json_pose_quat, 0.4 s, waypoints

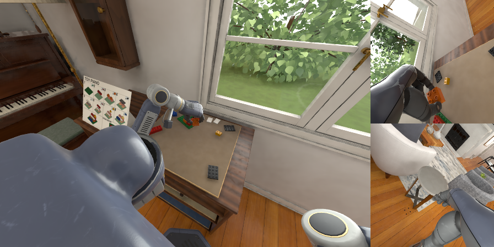R 365 -418 1014, 2 -1 -100, -65 -76 -1, 96, tips 15 -12 123, 21 106 124, 4 106 125, -13 107 122, -28 104 102. L 424 364 962, 35 16 -92, -72 68 -16, 14, tips 15 -26 124, 15 -66 125, 7 -44 63, -10 -42 56, -22 -41 51. Base. Head 48 43. Camera 88 63 1369, 49 55 -68, 75 -67 0
{"right": {"position": [0.365, -0.418, 1.014], "rotation": [0.000, -0.937, 0.348, -0.012], "gripper": 0.096, "thumb": [0.015, -0.012, 0.123], "index": [0.021, 0.106, 0.124], "middle": [0.004, 0.106, 0.125], "ring": [-0.013, 0.107, 0.122], "little": [-0.028, 0.104, 0.102]}, "left": {"position": [0.424, 0.364, 0.962], "rotation": [0.197, -0.401, 0.895, -0.001], "gripper": 0.014, "thumb": [0.015, -0.026, 0.124], "index": [0.015, -0.066, 0.125], "middle": [0.007, -0.044, 0.063], "ring": [-0.010, -0.042, 0.056], "little": [-0.022, -0.041, 0.051]}, "base": [0.000, 0.000, 0.000], "head": [0.842, 0.750]}

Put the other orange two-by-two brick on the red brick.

{"right": {"position": [0.365, -0.417, 1.015], "rotation": [0.001, -0.938, 0.347, -0.013]}, "left": {"position": [0.489, 0.437, 0.968], "rotation": [0.222, -0.527, 0.820, -0.015], "gripper": 0.000, "thumb": [0.019, -0.057, 0.111], "index": [0.021, -0.034, 0.111], "middle": [0.007, -0.045, 0.063], "little": [-0.021, -0.040, 0.051]}, "head": [0.840, 0.750]}
